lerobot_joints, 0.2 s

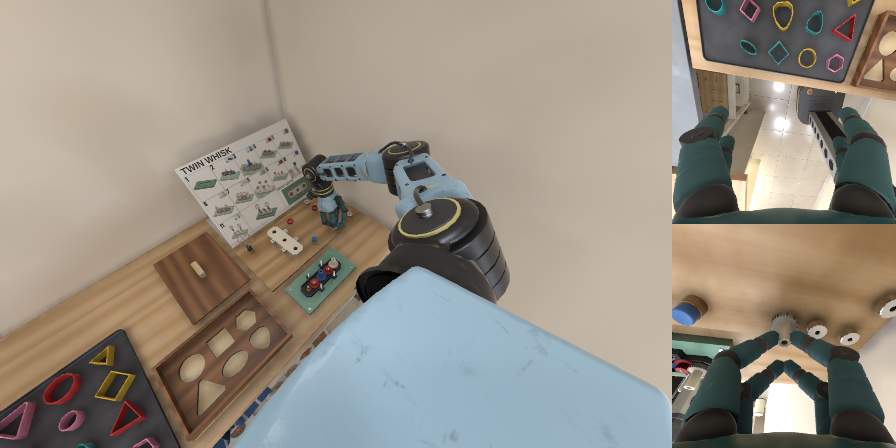R joints 50 64 -75 63 -97 83 -93, 383 -509 49, -34 -1 -94, 3 -100 0, 8, tips 19 -11 131, 19 13 131, -19 5 130, -19 -6 130. L joints -45 80 54 132 90 -101 125, 328 363 288, 0 0 -100, 0 -100 0, 112, tips 19 66 131, 19 -66 131, -19 -66 131, -19 66 131. Torso joints 874. Base. Head -56 51. Camera 95 -64 689, 35 -53 -77, -83 -56 0
{"right_j1.pos": 50.4, "right_j2.pos": 63.6, "right_j3.pos": -75.2, "right_j4.pos": 62.9, "right_j5.pos": -97.1, "right_j6.pos": 83.5, "right_j7.pos": -93.2, "right_grip.pos": 7, "right_thumb_x.pos": 18.5, "right_thumb_y.pos": -11.4, "right_thumb_z.pos": 130.8, "right_index_x.pos": 18.6, "right_index_y.pos": 12.9, "right_index_z.pos": 130.6, "right_middle_x.pos": -18.6, "right_middle_y.pos": 5.3, "right_middle_z.pos": 130.4, "right_ring_x.pos": -18.6, "right_ring_y.pos": -6.1, "right_ring_z.pos": 130.4, "left_j1.pos": -45.1, "left_j2.pos": 79.9, "left_j3.pos": 53.7, "left_j4.pos": 132.4, "left_j5.pos": 90.3, "left_j6.pos": -100.8, "left_j7.pos": 124.6, "left_grip.pos": 100, "left_thumb_x.pos": 18.6, "left_thumb_y.pos": 66.1, "left_thumb_z.pos": 131.0, "left_index_x.pos": 18.6, "left_index_y.pos": -66.1, "left_index_z.pos": 131.0, "left_middle_x.pos": -18.6, "left_middle_y.pos": -66.1, "left_middle_z.pos": 131.0, "left_ring_x.pos": -18.6, "left_ring_y.pos": 66.1, "left_ring_z.pos": 131.0, "t1.pos": 873.7, "forward.pos": 0.0, "left.pos": 0.0, "turn_left.pos": 0.0, "pan.pos": -56.2, "tilt.pos": 50.5}

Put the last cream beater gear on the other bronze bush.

{"right_j1.pos": 51.4, "right_j2.pos": 65.8, "right_j3.pos": -74.8, "right_j4.pos": 66.3, "right_j5.pos": -97.0, "right_j6.pos": 85.3, "right_j7.pos": -91.9, "right_grip.pos": 0, "right_thumb_x.pos": 18.5, "right_thumb_y.pos": -3.8, "right_thumb_z.pos": 128.2, "right_index_x.pos": 18.6, "right_index_y.pos": 0.4, "right_index_z.pos": 125.7, "right_middle_x.pos": -18.6, "right_middle_y.pos": -6.3, "right_middle_z.pos": 125.1, "right_ring_x.pos": -18.6, "right_ring_y.pos": 5.0, "right_ring_z.pos": 125.0, "left_j1.pos": -45.1, "left_j2.pos": 79.8, "left_j3.pos": 53.8, "left_j4.pos": 132.4, "left_j5.pos": 90.2, "left_j6.pos": -100.8, "left_j7.pos": 124.6, "left_grip.pos": 100, "left_thumb_x.pos": 18.6, "left_thumb_y.pos": 66.1, "left_thumb_z.pos": 131.0, "left_index_x.pos": 18.6, "left_index_y.pos": -66.1, "left_index_z.pos": 131.0, "left_middle_x.pos": -18.6, "left_middle_y.pos": -66.1, "left_middle_z.pos": 131.0, "left_ring_x.pos": -18.6, "left_ring_y.pos": 66.1, "left_ring_z.pos": 131.0, "t1.pos": 873.8, "forward.pos": 0.0, "left.pos": -0.1, "turn_left.pos": 0.0, "pan.pos": -56.2, "tilt.pos": 50.5}
